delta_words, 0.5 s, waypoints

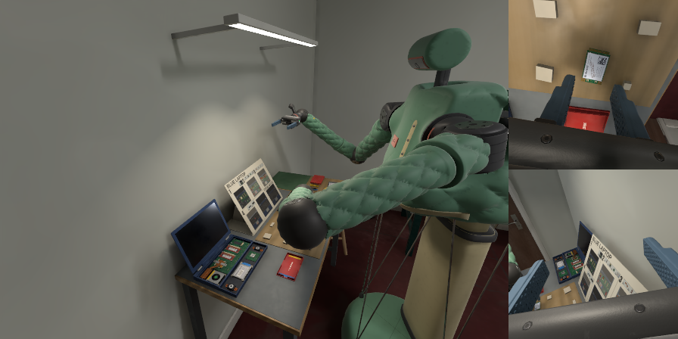R 142 297 1374, -73 14 -67, -68 -2 73, 110. L 177 713 885, -6 99 -12, 86 -1 -52, 42. Base. Camera 771, -2 38 92, 100 6 0

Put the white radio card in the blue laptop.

R right 0 tipaway 0 L down 40 tipaway 0 B500500500
